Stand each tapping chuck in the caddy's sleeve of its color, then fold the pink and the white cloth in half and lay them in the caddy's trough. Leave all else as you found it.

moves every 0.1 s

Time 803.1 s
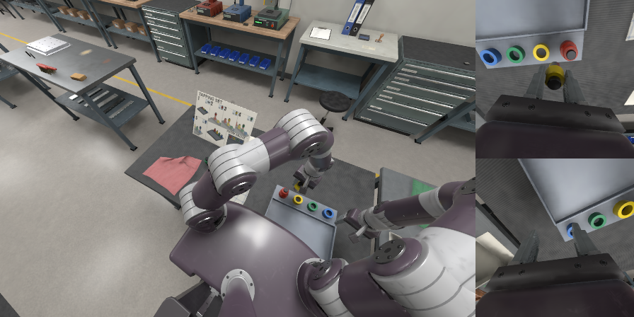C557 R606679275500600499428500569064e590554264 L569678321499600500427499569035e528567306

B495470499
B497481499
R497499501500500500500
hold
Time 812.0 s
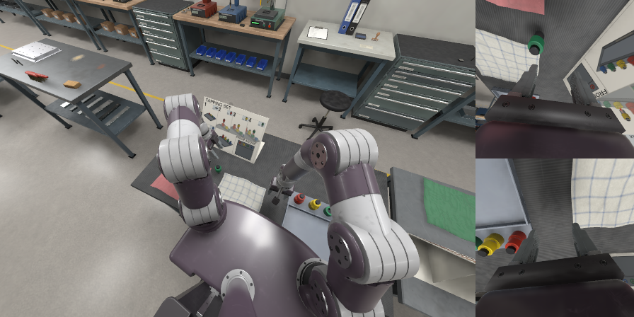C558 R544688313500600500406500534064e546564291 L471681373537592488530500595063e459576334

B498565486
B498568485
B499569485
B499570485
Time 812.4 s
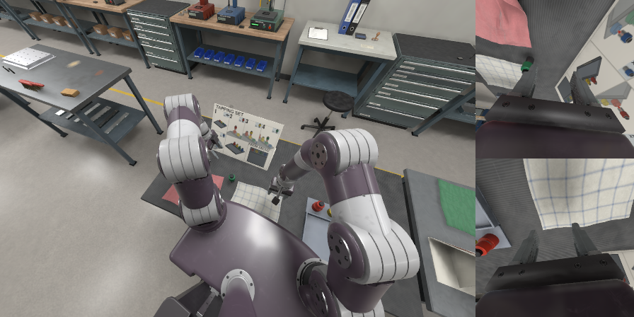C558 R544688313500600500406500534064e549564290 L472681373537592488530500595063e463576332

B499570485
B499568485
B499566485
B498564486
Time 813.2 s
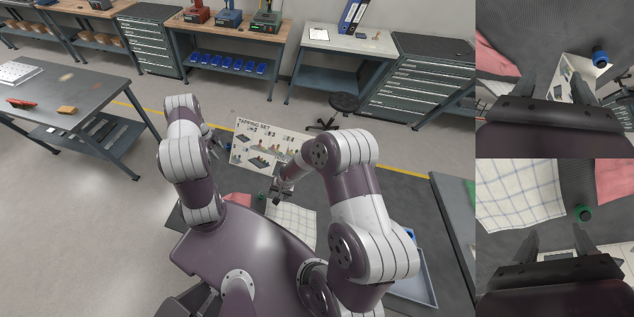C558 R544688313500600499406500534064e549564290 L472681373537592488530500595063e462576332

B499540491
B499534492
B499527494
B499520496
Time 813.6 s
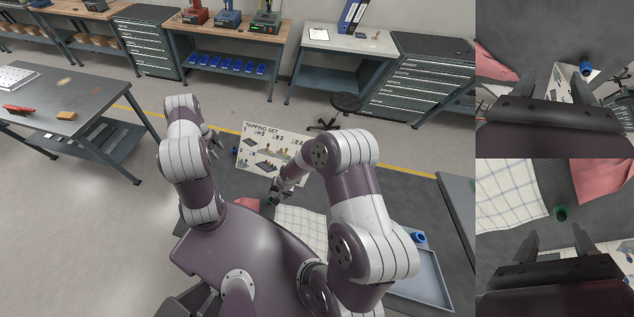C558 R545688313500600499406500534064e548564290 L472681373537592488530500595063e462576333

B500512498
hold
hold
hold
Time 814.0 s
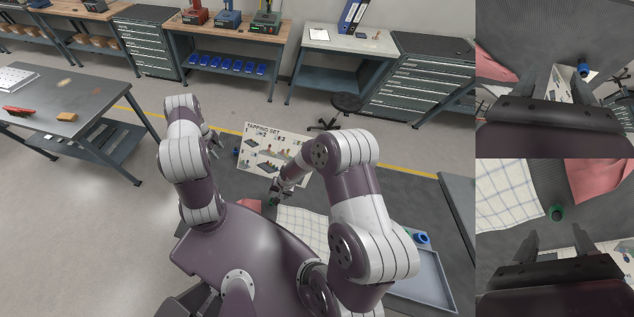C558 R544688313500600500406500534064e547564291 L472681373537592488530500595063e460576334

hold
hold
hold
hold
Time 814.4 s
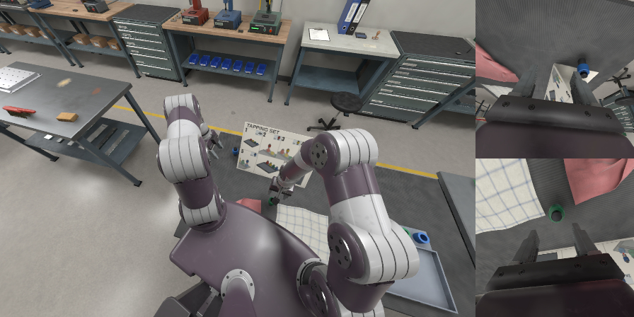C558 R544688313500600500406500534064e547564291 L472681373537592488530500595063e460576334

hold
R501501498 L502499499
R499507496 L505501505
R496516494e498504503 L509503512e504504513
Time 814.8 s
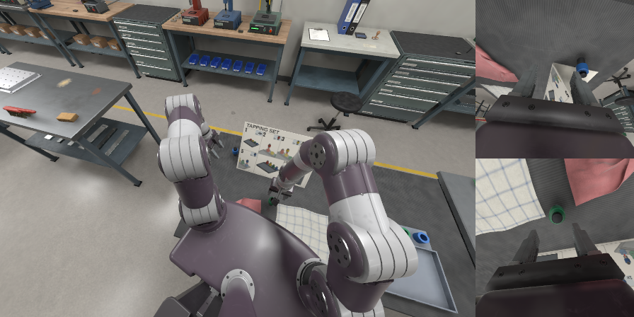C558 R544689313500600500406500534064e546565292 L472681374537592488530500595063e460577335

R494525492e493521511 L516506522500501500500e507509520
R493531491 L521508529e511514524
R494529492 L524510533500502500500e513518525
R495521493500500500460 L524509532e513519524
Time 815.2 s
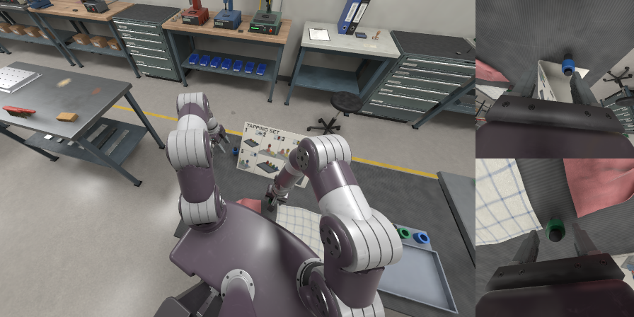C558 R541701310500600499406500534064e543575296 L480685385537592487532501595063e464582344

R497511495 L520507525501501500500e510516518
Re498504501 L514504517e507509514
L507501508
hold
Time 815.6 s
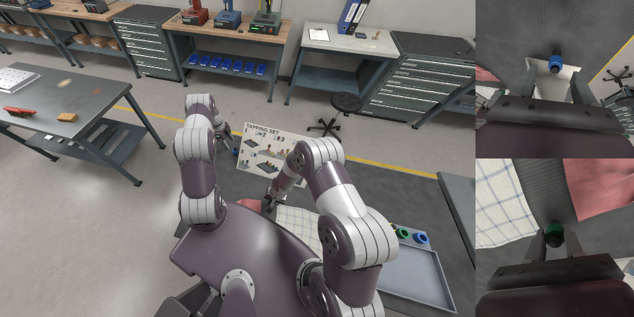C558 R540704309500600499406500534036e542578297 L486688393537592487533501594063e467587350

hold
hold
hold
hold
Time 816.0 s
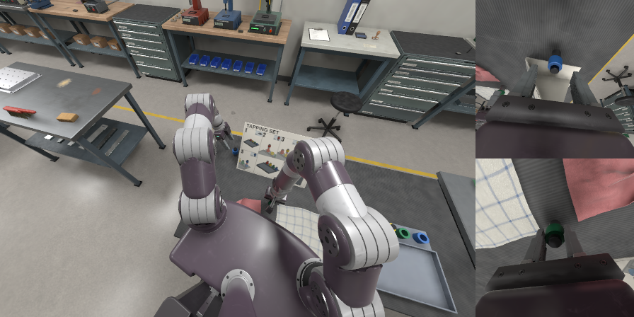C558 R540704309500600499406500534036e542578297 L486688393537592487533500594063e467587350

hold
L504506498
L508515497
L513524495
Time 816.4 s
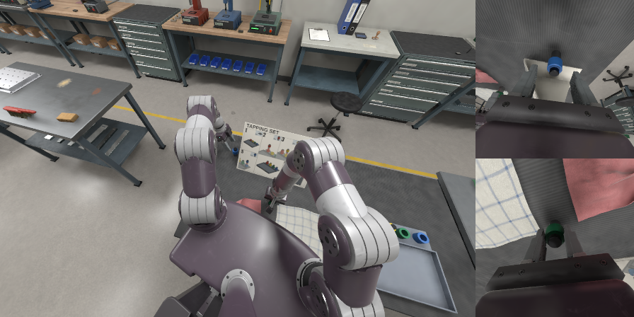C558 R540704309500600499406500534036e542578297 L488691393537592487533500594063e468589351

L515528494
L513527494
L510520495
L506510497
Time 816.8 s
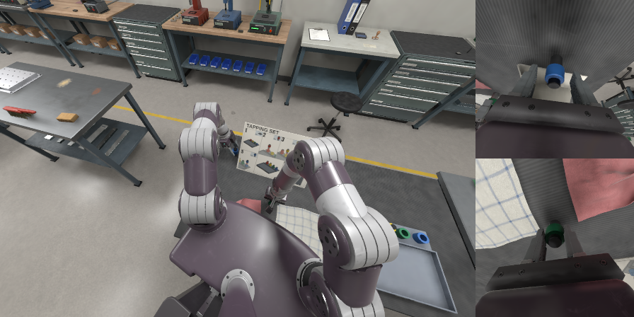C558 R540704309500600499406501534036e542578297 L493703391537592487533501594063e471597352

hold
L501499499
L500499499500500500460
hold
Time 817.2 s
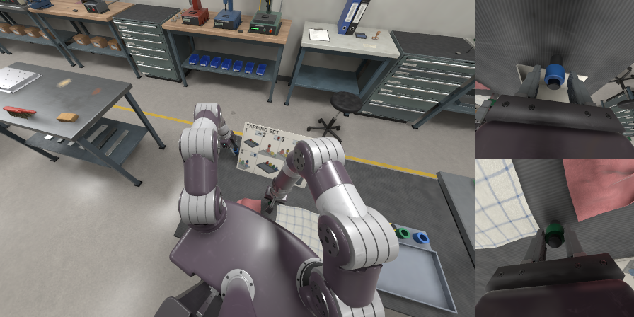C558 R540704309500600499406501534036e542578297 L494703391537592487533500594038e472598352

hold
hold
hold
hold
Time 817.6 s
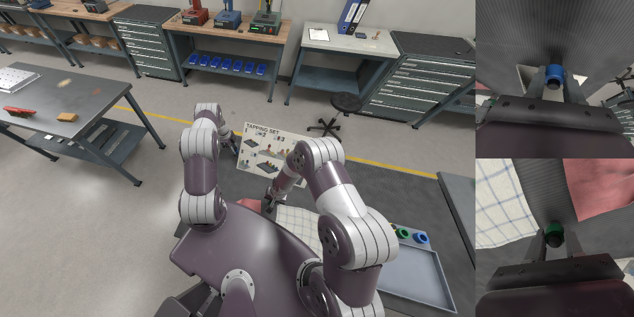C558 R540704309500600499406501534036e542578297 L494703391537592487533500594035e472598353

hold
hold
L501498498
hold
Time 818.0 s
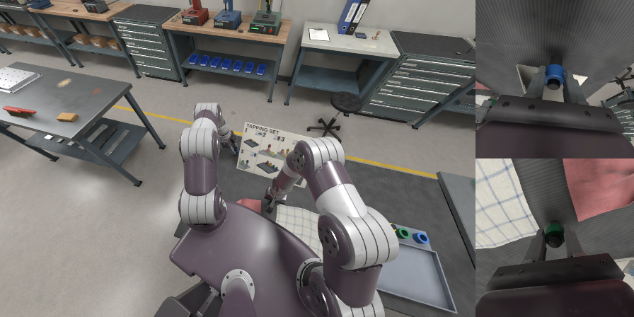C558 R540704309500600499406501534036e542578297 L494703391537592487533500594035e472597352

hold
hold
R500491498 L497490499
R500481498 L493480501
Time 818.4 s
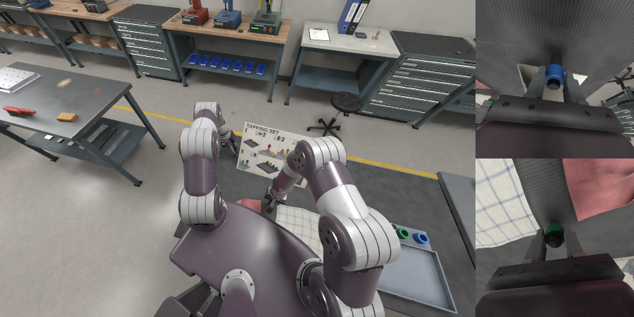C558 R540702308500600499406500534036e542577296 L493701391537592487533500594035e471597352

R500467498 L488467502
R502457499 L484460499
R509453502 L480459489
R518456507 L478465475
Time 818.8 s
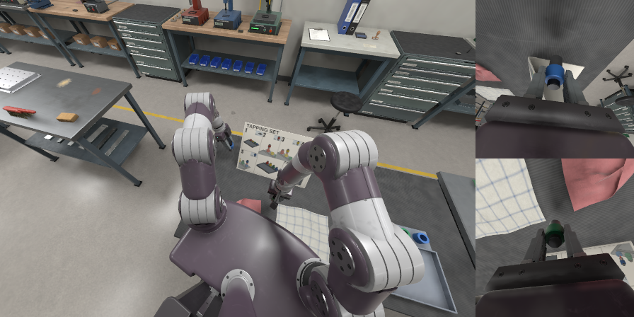C558 R542688309500600499406500534036e545563289 L487688390537592487533500594035e468585348

R532469513 L479475461
R543483518 L481483452
R548493521 L490488449499500500500
R549497522 L501489451499498500500
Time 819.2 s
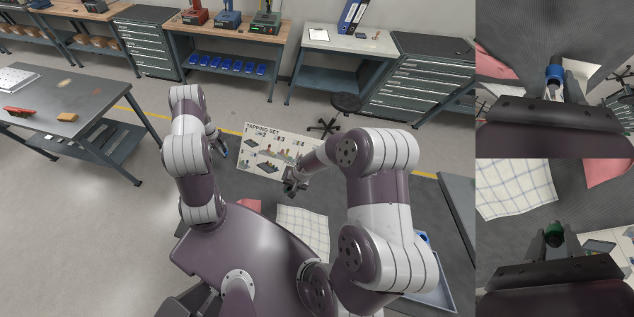C558 R557679316499600499406500534036e556559287 L479680373537592488532500595035e464572338

R547498520 L516492458500491500500
R544498518 L529494466500485500500
R535498514 L541497473499482500500
R525498510 L548498478499482500500
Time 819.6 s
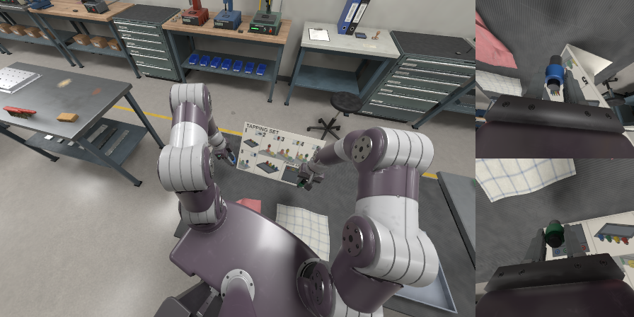C558 R574679324499600499406500534036e566562289 L490678359538592495515500599035e469565328

R513498505 L551499480500481499500
L551498479500481499500
L549498479500482499500
L546498481500484499500
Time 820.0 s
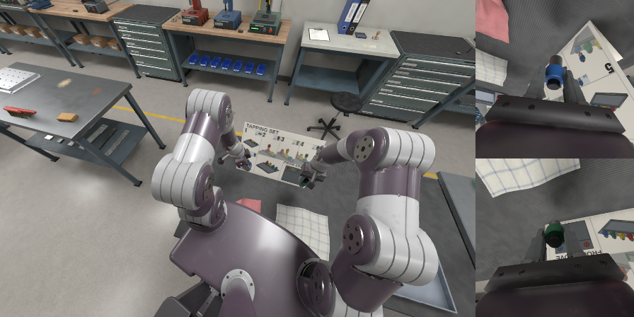C558 R577679325500600499406500534036e567563289 L513679350538592506485499599035e481563319

L537498485500487499500
L526498490500490500500
L513499494
L504499497
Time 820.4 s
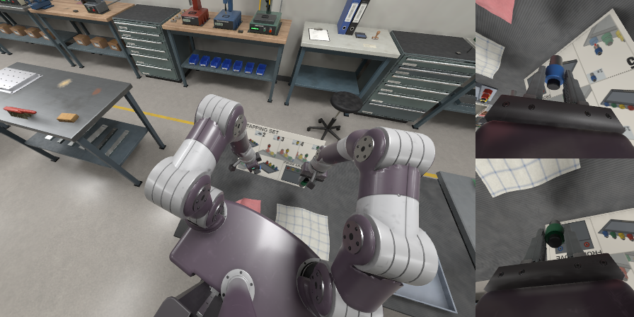C558 R577679325500600499406500534036e567563290 L522679347537592511474499597035e487563313

L500498499500500499500
L500498499
hold
B500496501
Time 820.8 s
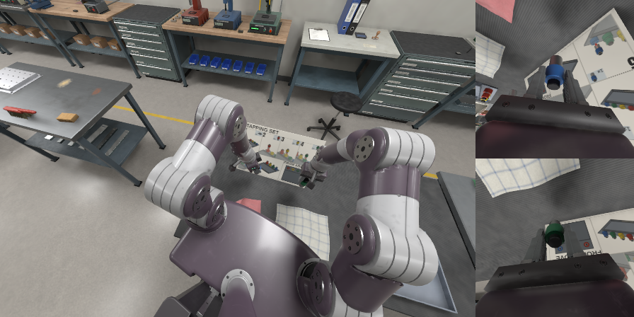C558 R577679325500600499406500534036e567563289 L523678347537592510474500597035e487563313

B500490502
B500482504
B500474505
B500466507
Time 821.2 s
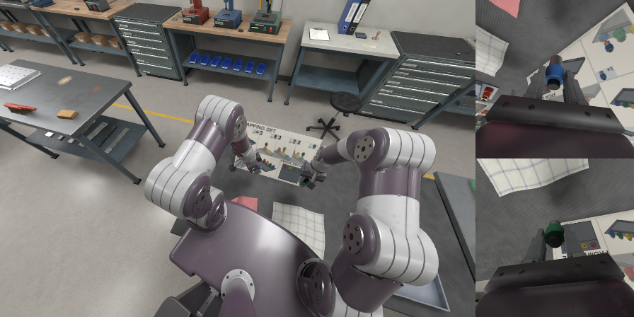C558 R577679325500600499406501534036e567563289 L523679346538592510474500597035e487563313

B500459508
B500453510
B500447511
B501442512
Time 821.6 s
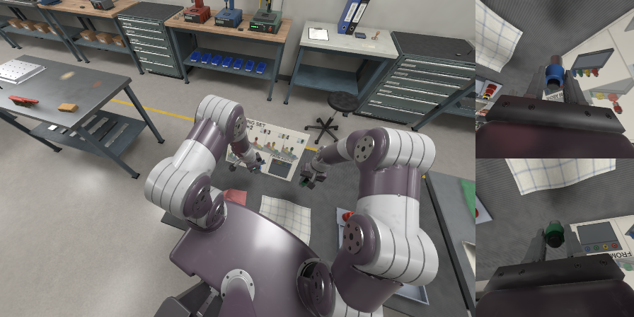C558 R577679325500600499406500534036e565563290 L523679347538592510474500597035e485563314

B501437513
B501434514
B500430514
B500427515
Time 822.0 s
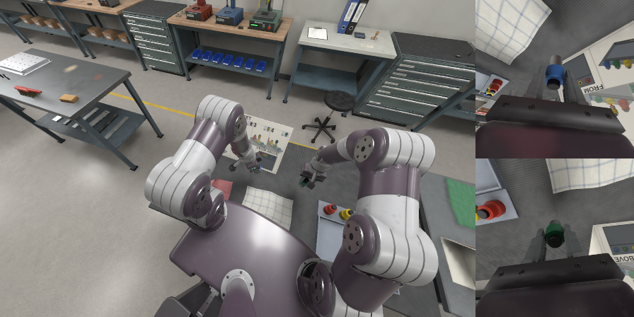C558 R577679325500600499406500534036e564563291 L523679347537592510474500597035e484563315

B500425515
B501425516
B501424516
B501425515
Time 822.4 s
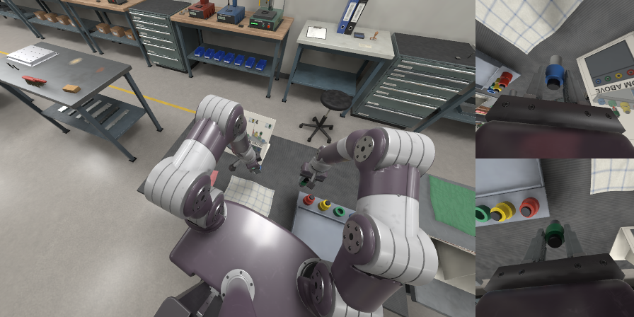C558 R577679325500600499406500534036e564563291 L523678347537592510474500597035e484563316

B501426515
B501430515
B500433514
B500436513
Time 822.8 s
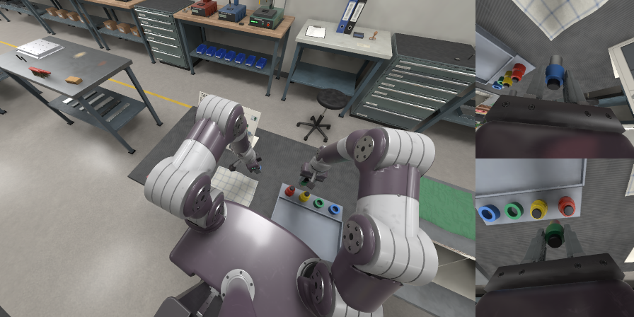C558 R576679325500600499406500534036e566563290 L522678347537592510474500597035e486563313

B500440512
B501445511
B501451510
B500458509
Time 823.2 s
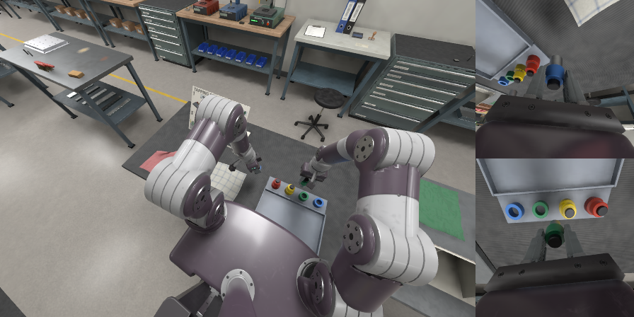C558 R576679326500600499406500534036e564563291 L522678347537592510474499597035e484563315

B500465507
R497498500 B500472506
B500479504
B500487503
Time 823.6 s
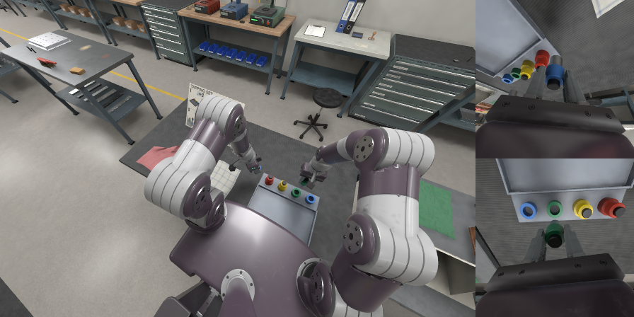C558 R576679326500600499406500534036e566563290 L522678347537592510474500597035e485563314

hold
hold
hold
hold
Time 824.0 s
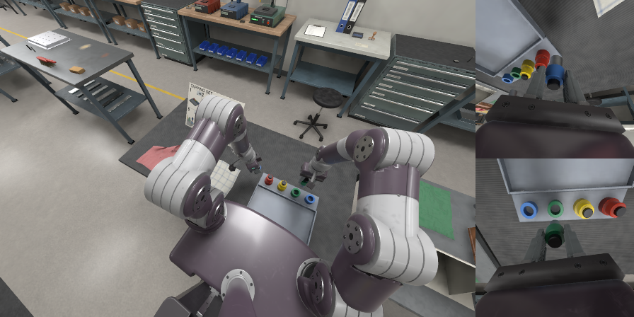C558 R577679325500600499406500534036e567563289 L523679347537592510474500597035e487563313

hold
hold
hold
hold
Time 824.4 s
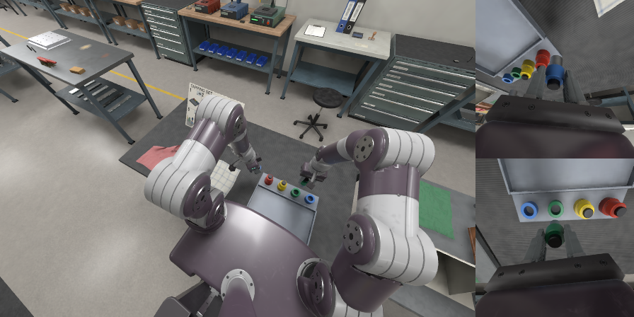C558 R577679325500600499406500534036e567563290 L523678347537592510474500597035e486563313

hold
R498504498
R497510496
R496517495
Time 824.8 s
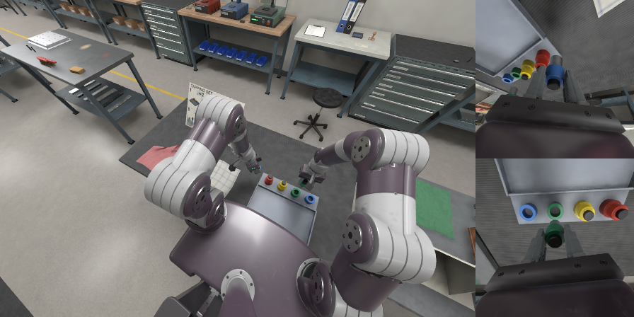C558 R576682325500600499406500534036e567564291 L523678347537592510474500597035e487563313

R496521495
R497520496
R498515497
R499507498
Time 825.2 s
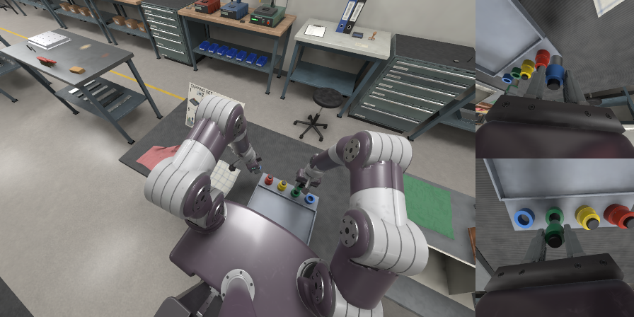C558 R575691324500600499406500534036e567570294 L523679347537592510474500597035e487563313

hold
hold
hold
R499501495
R498505493
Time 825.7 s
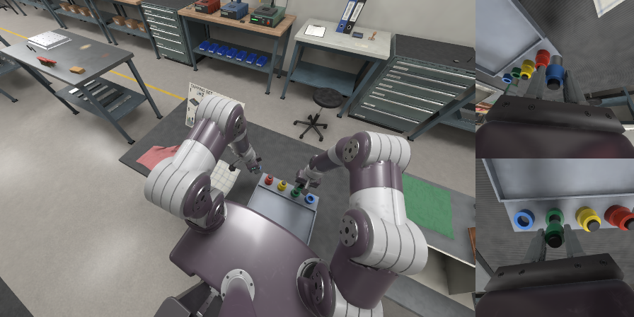C558 R575692323500600499406500534036e567570294 L523679347537592510474500597035e487563313

R498507494
R499507497
R500508498
R500509498
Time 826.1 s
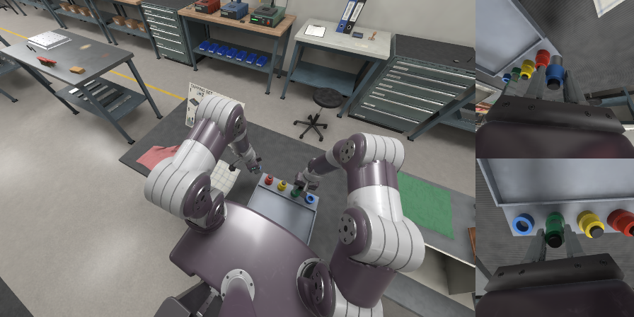C558 R574695322500600499406500534036e568573295 L523678347537592510474500597035e487563313

R500505499
hold
hold
hold
R500503499
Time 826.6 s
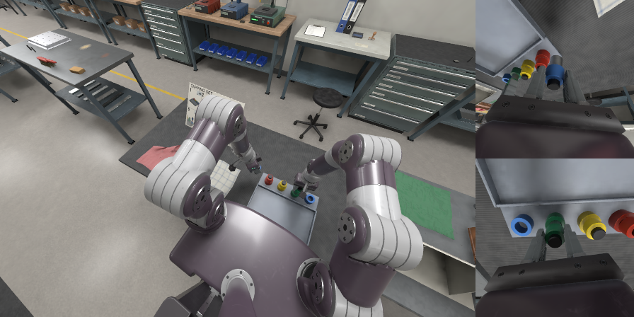C558 R574697322500600499406500534036e568575296 L523678347537592510474500597035e487563313

R500508499
R500511499
R500511499500500500528
hold
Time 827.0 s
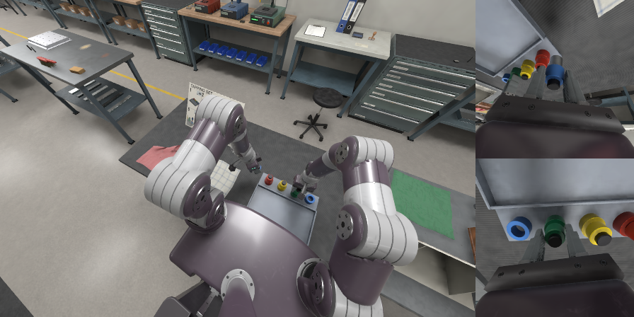C558 R574701322500600499406500534041e568578298 L523678347537592510474500597035e487563313

hold
hold
R500500498
hold
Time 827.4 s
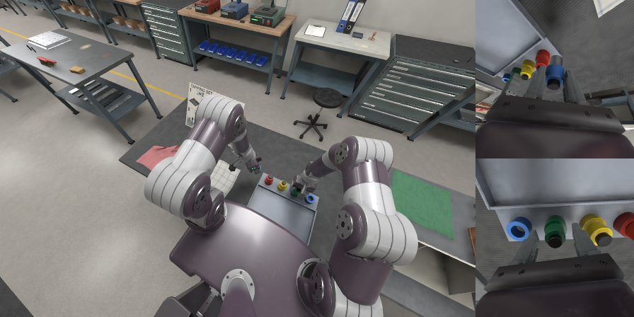C558 R574702322500600499406500534064e569579298 L523678347537592510474500597035e487563313

hold
hold
R499491499 L507498493
R500481499 L516498487
R501468497 L527498479
